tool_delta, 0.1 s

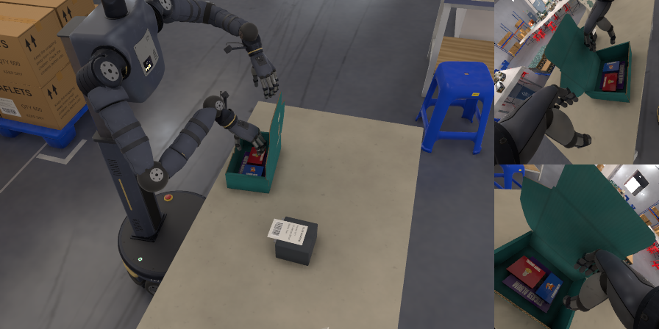R -65 1108 1185, 0 100 -1, 99 -1 -11, 60, tips 15 9 125, 21 84 125, 4 84 126, -12 84 121, -27 83 109. L -13 1056 1462, 2 100 1, -47 0 88, 74, tips 15 -3 125, 21 -92 126, 4 -93 125, -12 -94 121, -28 -92 108. Base. Camera 1264, -5 71 70, 100 7 0

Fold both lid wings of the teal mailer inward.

R493499488500498481484t500510500i500495500m500495500r500495500l500495500 L497492497500497519482t500488500i500510500m500512500r500512500l500515501 B500500500
